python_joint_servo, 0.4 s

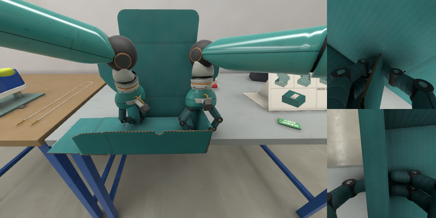R joints 70 26 -61 59 73 -95 -46, 495 -118 786, -22 -6 -97, 0 100 -6, 26, tips 0 -22 130, 12 21 131, -12 21 130. L joints 80 37 -85 81 65 -66 19, 548 101 799, 28 3 -96, -62 77 -16, 0, tips 0 7 143, 12 -8 144, -12 -7 145. Torso joints 482. Base. Head 0 32. Camera 194 0 1060, 85 0 -52, 0 -100 0
right.servo_j([1.226, 0.453, -1.058, 1.038, 1.272, -1.652, -0.798])
right.gripper.move(0.026)
right.move_thumb(0.000, -0.022, 0.130)
right.move_index(0.012, 0.021, 0.131)
right.move_middle(-0.012, 0.021, 0.130)
left.servo_j([1.404, 0.641, -1.486, 1.420, 1.137, -1.157, 0.328])
left.gripper.move(0.000)
left.move_thumb(0.000, 0.007, 0.143)
left.move_index(0.012, -0.008, 0.144)
left.move_middle(-0.012, -0.007, 0.145)
torso.move(0.482)
base.move(0.000, 0.000, 0.000)
head.move(0.000, 0.551)

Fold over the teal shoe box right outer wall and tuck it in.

right.servo_j([1.250, 0.400, -1.094, 0.934, 1.258, -1.684, -0.825])
right.gripper.move(0.027)
right.move_thumb(0.000, -0.023, 0.129)
right.move_index(0.012, 0.022, 0.131)
left.servo_j([1.395, 0.625, -1.496, 1.395, 1.131, -1.147, 0.317])
left.move_thumb(0.000, -0.004, 0.138)
left.move_index(0.012, 0.003, 0.142)
left.move_middle(-0.012, 0.004, 0.141)
torso.move(0.479)
